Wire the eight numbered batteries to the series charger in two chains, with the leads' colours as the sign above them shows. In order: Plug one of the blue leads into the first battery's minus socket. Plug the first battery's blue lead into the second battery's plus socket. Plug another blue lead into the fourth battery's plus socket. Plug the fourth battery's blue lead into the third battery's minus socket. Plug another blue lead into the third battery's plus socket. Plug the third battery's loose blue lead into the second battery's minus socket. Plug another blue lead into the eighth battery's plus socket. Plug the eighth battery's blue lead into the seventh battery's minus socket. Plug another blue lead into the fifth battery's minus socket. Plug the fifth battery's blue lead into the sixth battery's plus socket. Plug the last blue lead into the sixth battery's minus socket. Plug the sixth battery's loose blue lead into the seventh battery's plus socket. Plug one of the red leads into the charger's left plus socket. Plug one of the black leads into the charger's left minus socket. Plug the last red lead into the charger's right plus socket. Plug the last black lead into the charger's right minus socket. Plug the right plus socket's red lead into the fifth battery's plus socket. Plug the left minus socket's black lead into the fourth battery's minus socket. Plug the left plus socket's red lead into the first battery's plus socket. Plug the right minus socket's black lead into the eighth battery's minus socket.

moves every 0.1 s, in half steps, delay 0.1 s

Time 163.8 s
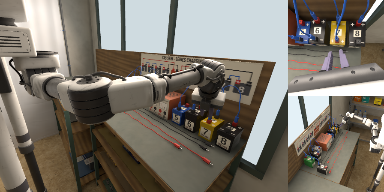C519 R566565379526589538583500444021e469525317

R480512481475474514500
R482512482474474512500
R484512482474474512500
R484514482474474512500
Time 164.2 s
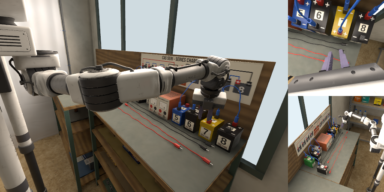C519 R562567375511596525592500461021e472521323

R484516482474474510500
R486514481471474506500
R487516483471474506500
R487518485472474504500e508484519
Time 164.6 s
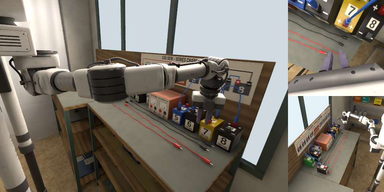C519 R558570371502600507598500479021e475518328

R489518484472474504500e505484517
R489518482471474502500e503486512
R489518484473474502500e502490508
R491520484473474500500e502490506
